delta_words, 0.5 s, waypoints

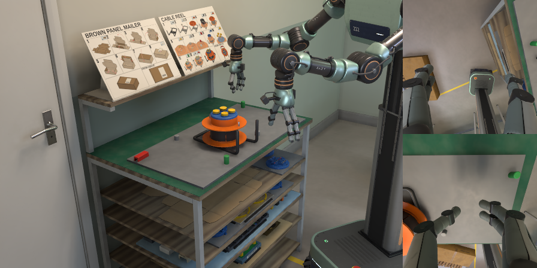R 151 684 2135, 0 100 0, 59 0 81, 34, tips 0 -26 145, 12 25 147, -12 25 146. L 248 583 1362, 0 100 0, -37 0 93, 126, tips 0 75 145, 12 -74 147, -12 -74 147. Base. Camera 853, -1 40 92, 100 4 0

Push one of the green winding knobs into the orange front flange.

R right 45 down 81 away 156 cw 33 open 1t500500500i500501500m500500500 L right 0 B500500500
